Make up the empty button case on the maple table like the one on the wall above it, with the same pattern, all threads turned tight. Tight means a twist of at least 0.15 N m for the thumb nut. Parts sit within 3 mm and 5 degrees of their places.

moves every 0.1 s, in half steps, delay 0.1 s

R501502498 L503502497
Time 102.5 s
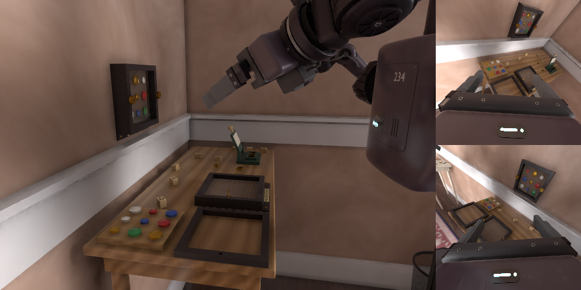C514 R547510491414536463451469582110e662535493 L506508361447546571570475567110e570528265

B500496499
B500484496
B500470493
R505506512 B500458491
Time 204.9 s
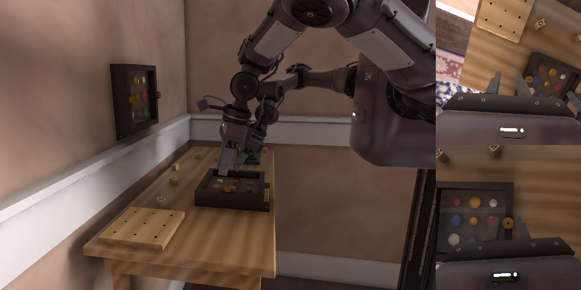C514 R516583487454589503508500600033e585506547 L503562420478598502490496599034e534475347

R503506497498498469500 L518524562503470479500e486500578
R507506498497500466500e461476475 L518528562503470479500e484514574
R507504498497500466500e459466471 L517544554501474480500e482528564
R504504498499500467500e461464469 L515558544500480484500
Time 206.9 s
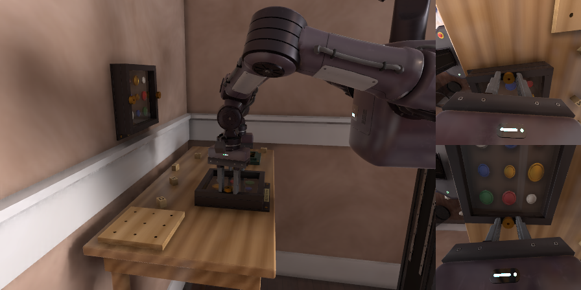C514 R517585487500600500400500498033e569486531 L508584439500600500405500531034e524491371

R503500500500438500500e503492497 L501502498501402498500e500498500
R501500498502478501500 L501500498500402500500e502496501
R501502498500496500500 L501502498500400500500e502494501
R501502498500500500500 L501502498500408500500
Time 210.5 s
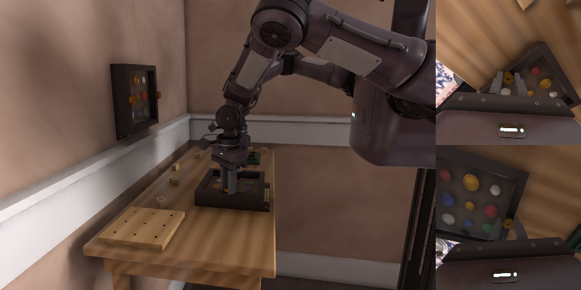C514 R517585487500600500493500600024e569491533 L508585439500600500455500589024e529479377

R501500498500604500500e498488493 L504502498500604500500e512478510
R501500498500602500500 L504502498500604500500
R501500498500604500500e498494496 L504502498500604500500e503494500
R501500498500604500500e500488494 L504502498500604500500e501498498
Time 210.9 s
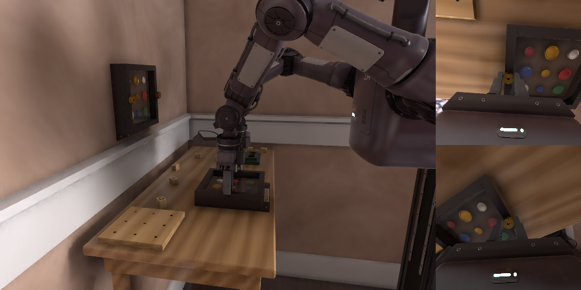C514 R517585487500600500565500576024e569492534 L508585439500600500532500595024e532475379

R501500498500604500500 L504502498500604500500e501496498
R501500498500604500500e498500499 L504502498500602500500e500498497
R501500498501604498500e497492495 L504502498500602500500e501498498
R503500500500604500500 L503502497500604500500e503496500
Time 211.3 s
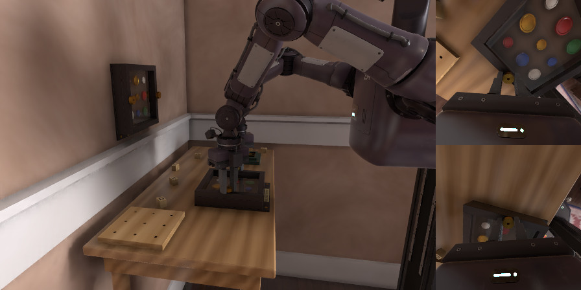C514 R517585487500600499600500507024e569492534 L508585439500600500589500545024e531475379

R503500500500602500500e498496499 L503502497500604500500e501498498
R503500500501602498500e498488493 L503502497500604500500e501498498
R503500500501604498500 L503502497500604500500e503496503
R503500500501604498500e497498497 L503502497500602500500e502496501
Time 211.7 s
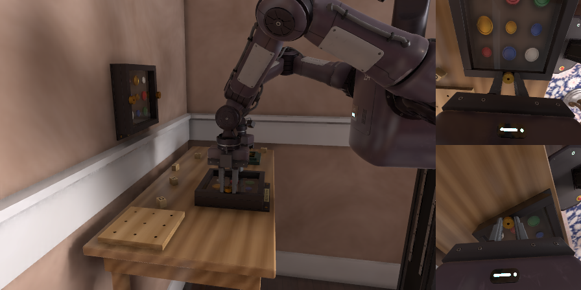C514 R517585487500600500576500435024e569491533 L508585439500600500595500468024e531475379

R503500500500604500500e498490496 L503502497500602500500e505490504
R503500500500604500500 L503502497500604500500
R503500500500604500500e498504499 L503502497499604502500
R504500498500604500500 L503502497499604502500
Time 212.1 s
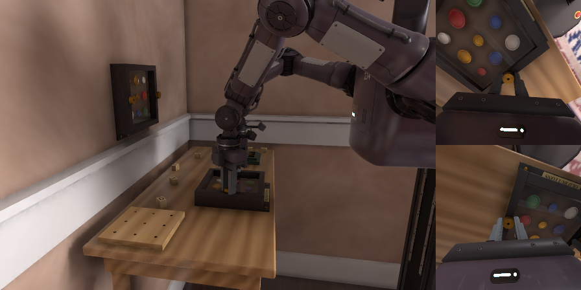C514 R517585487500600500507500400024e569492534 L508585439500600500545500411024e533473380

R504500498500580500500 L503502497500580500500
R504500498498538499500 L503502497500538500500
hold
R503500497500500500500
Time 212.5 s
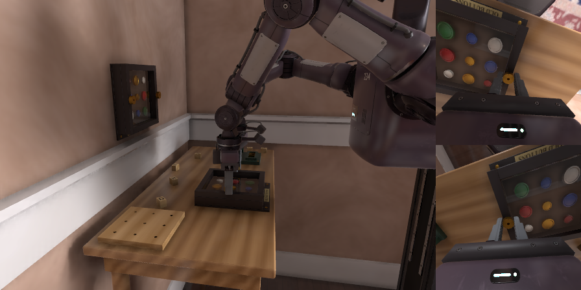C514 R517585487500600500462500408024e569494534 L508585439500600500500500400024e536469384

hold
hold
R504500498500500500510 L501502498500500500510
R504500498500500500508 L501502498500500500508
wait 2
L501500498
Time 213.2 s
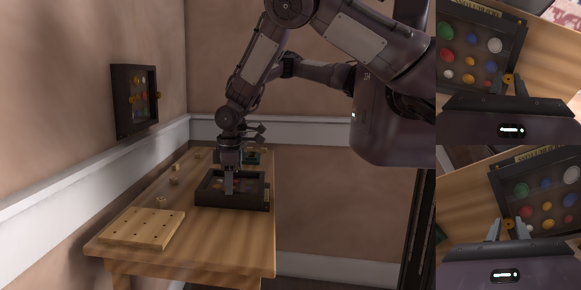C514 R517585487500600500462500408034e569494534 L508585439500600500500500400031e536469384

hold
R500502497500476500500 L501500498500476500500
R500502497500434500500e497482492 L501502498500436500500
R501500498500406500500 L501502498500406500500
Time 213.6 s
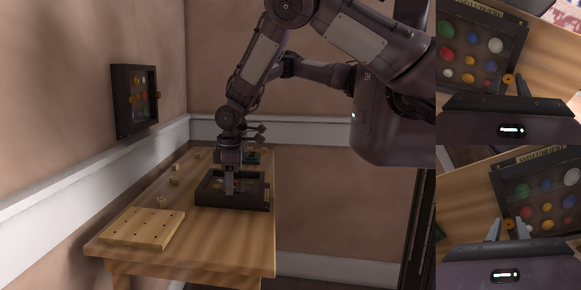C514 R517585487500600499468499405032e569494534 L508585439500600500507500400032e535470383

R501500498502398501500 L501502498500396500500
R501502498502396501500e498478490 L501502498500396500500
R501500498500396500500 L501500498500398500500
R501500498500396500500 L500500497500398500500
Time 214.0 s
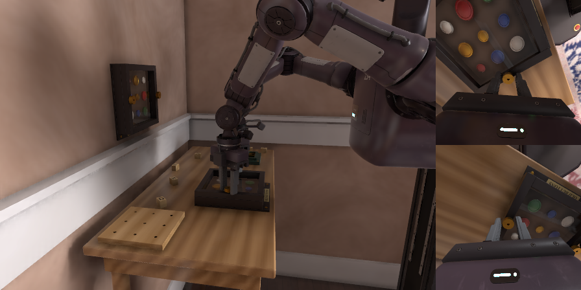C514 R517585487500600500541500409032e569491533 L508585439500600500573500432032e531475379

R501500498500396500500e499476489 L501502498500398500500
R501502498500398500500 L501502498502396501500
R500500497500398500500 L503502497500396500500
R501500498500396500500 L503502497500398500500
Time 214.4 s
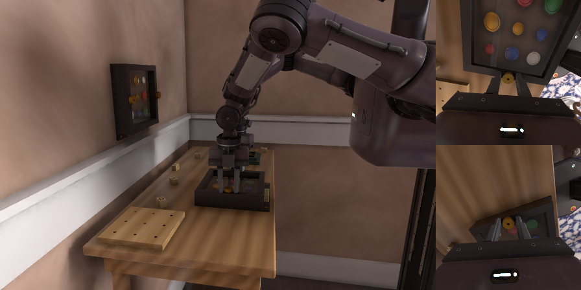C514 R517585487500600500594500465032e569487531 L508585439500600500600500503032e528482375

R501500498500396500500 L501502498500398500500
R503502497500396500500 L501500498500396500500e494516495
R501502498500396503500e501496498 L501500498500396500500
R501500498499396502500e503506505 L501502498500396500500
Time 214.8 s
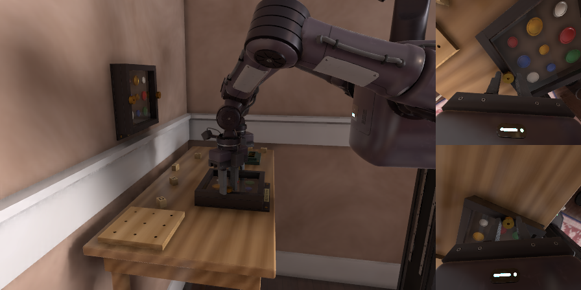C514 R517585487501600500591500541032e568484530 L508585439500600500569500573032e525488372

R503502500500398500500 L501502498500398500500e497512497
R501500498500398500500e500496497 L501500498500398500500e500498503
R501500498502396501500 L501502498500396500500
R501502498500396500500 L503502500500396500500e500498503
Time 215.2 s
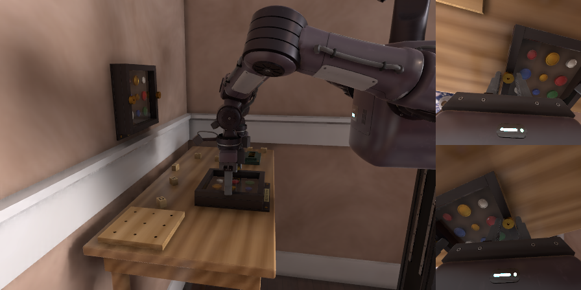C514 R517584487500600500536500593032e569485530 L508584439500600500498500600032e524491371

R501500498500396500500e500500500 L503502497500396500500e502492504
R501500498500398500500 L503500497500398500500e503488505
R503502500500398500500e500502503 L501502498500398500500e502498504
R501500498499396502500 L501500498500396500500e502492504
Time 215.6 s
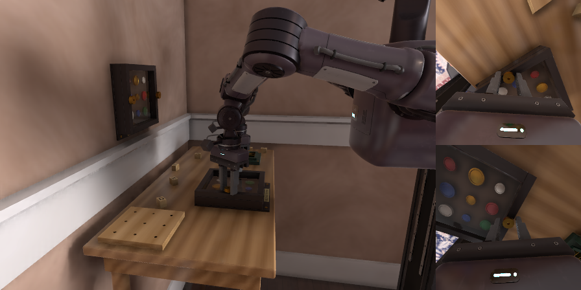C514 R517585487500600500459500591032e569484530 L508585439500600500428500569032e524491371

R501502498500396500500e500492497 L501502498500396500500e502496501
R501500498500396500500e498500499 L501500498500396500500e503492503
R501502498500396500500 L501502498500396500500e502496501
R501502498500420500500 L501502498500420500500e502494501
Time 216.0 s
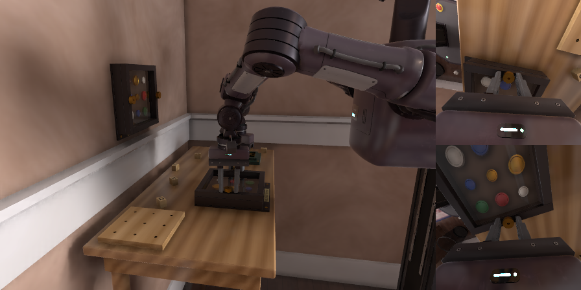C514 R517584487500600500406500535032e569485530 L508585439500600500400500497032e524491372

R501500498500462500500 L503502497500462500500
hold
hold
R501502498500500500468 L501502498500502500468
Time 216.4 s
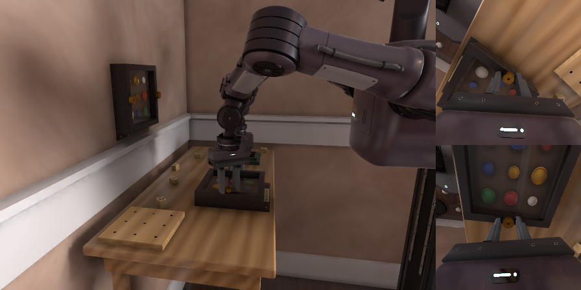C514 R517584487500600500400500499032e569483530 L508585439500600500408500461032e524491372

hold
hold
hold
hold
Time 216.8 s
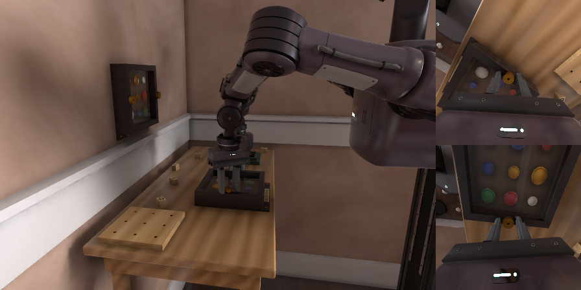C514 R517584487500600499400500499032e569483530 L508585439500600500407500462030e524491372

L503500500
R501500498502508501500 L503500500500506500500
R501500498502544501500 L503500500501542498500
R501500498500582500500 L503500500500582500500
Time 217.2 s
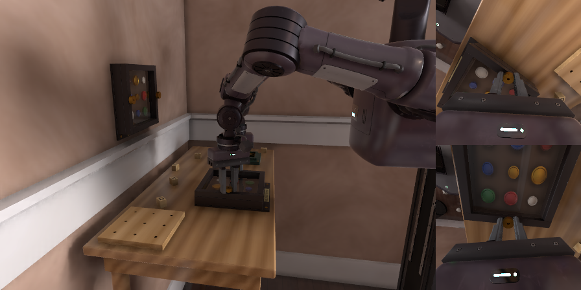C514 R517584487500600500400500502023e569483530 L508585439500600500407500464022e524491372

R501500498500600500500 L503500500500602500500e512464510
R501500498502604501500 L503500500500604500500
R501500498502604501500 L503500500500604500500
R501500498500604500500 L503500500501604498500
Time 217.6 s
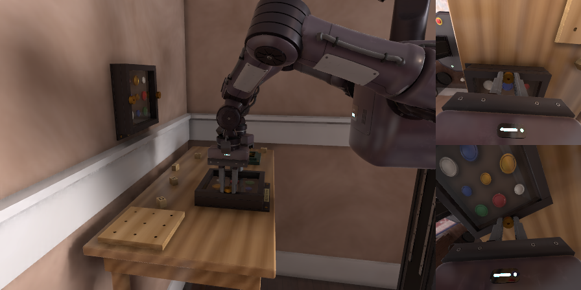C514 R517584487500600500424500565023e569488532 L508585439500600500405500532022e526486374

R501500498500604500500 L503500500500604500500e515466513
R501500498502602501500 L503500500500604500500
R501500498500602500500e498494496 L504500498500602500500e517466514
R501500498500604500500e497484492 L504500498500602500500
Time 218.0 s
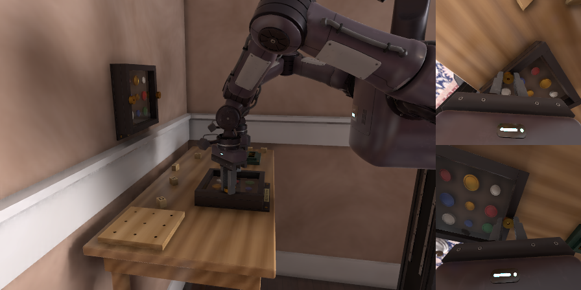C514 R517584487500600500492500600023e569492534 L508585439500600500456500590022e529480376

R501500498502604501500 L504500498500604500500
R501500498500604500500e498502499 L504500498500604500500e510482506
R501500498500604500500e497490495 L504500498500604500500e504494501
R501500498501602498500 L504500498500604500500e505492504
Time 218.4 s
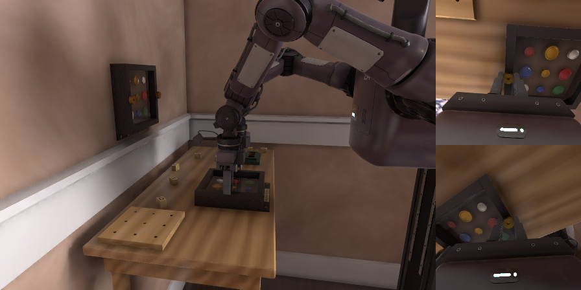C514 R517585487500600499565501576023e569492534 L508585439500600500532500595022e531475379

R501500498501602498500e497498497 L504500498500604500500e503494500
R501502498500604500500e497490495 L504500498500602500500e500500497
R501500498500604500500 L504500498500602500500e503496500
R501500498501604498500e497500497 L503500497500604500500e503496500
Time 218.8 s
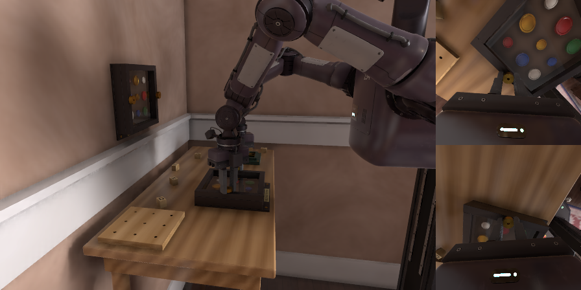C514 R517585487500600499600500508023e569491533 L508585439500600500589500545022e531475379

R501500498501604498500e497490495 L503500497500604500500e501500498
R501502498500604500500 L503500497500602500500e503496503
R501500498500604500500e498498499 L503500497500602500500e502496501
R503500500500604500500e497490495 L503500497500604500500e503494503
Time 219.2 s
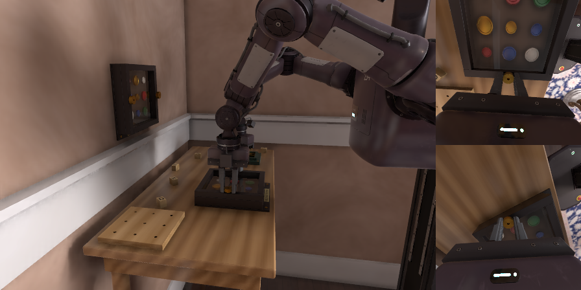C514 R517585487500600500576500435023e569492534 L508585439500600500595500468022e531475379

R501500498500602500500 L503500497500604500500e503494503
R501502498500602500500 L503500497500604500500
R501500498500604500500e499508502 L503500497500604500500
R501500498500598500500 L501500498500596500500
